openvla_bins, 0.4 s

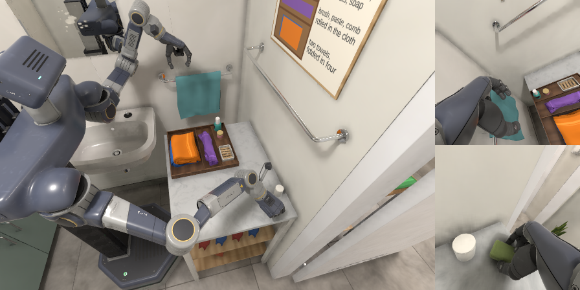R 242 267 880, 22 48 85, 73 50 -47, 20, tips 15 23 124, 15 71 125, 7 43 72, -10 40 63, -21 39 57. L -170 -361 921, 4 73 68, -92 30 -26, 56, tips 15 -11 125, 24 -82 125, 7 -82 125, -10 -41 66, -21 -39 59. Base. Camera 850, -1 -67 -74

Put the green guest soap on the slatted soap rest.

127 127 127 128 128 128 13 128 128 128 128 127 127 128 128 124 128 128 125 128 128 126 128 128 128 128 128 128 149 128 128 128 128 128 128 128 128 128 128 128 128 128 128 128 128 128 128
